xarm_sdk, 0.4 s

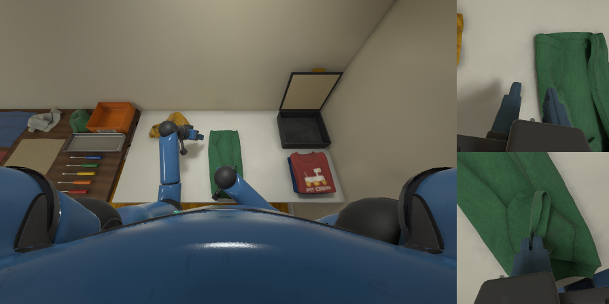R 325 4 98, 34 -3 -94, -29 -95 -7, 3. L 541 163 96, 39 -37 -85, -27 -92 28, 30. Base. Head 0 63. Camera 94 0 796, 45 0 -89, 0 -100 0
right.set_servo_cartesian([324.8, 3.6, 97.5, -175.7, -19.5, -18.2])
right.set_gripper_position(25)
left.set_servo_cartesian([541.5, 163.0, 96.1, 162.0, -27.1, -8.0])
left.set_gripper_position(268)
base.move(0.0, 0.0, 0.0)
head.move(0.1, 62.9)

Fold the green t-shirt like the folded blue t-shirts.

right.set_servo_cartesian([324.4, 20.4, 80.5, -180.9, -18.5, -21.2])
right.set_gripper_position(3)
left.set_servo_cartesian([480.2, 212.6, 104.0, 165.4, -26.5, -21.2])
left.set_gripper_position(304)
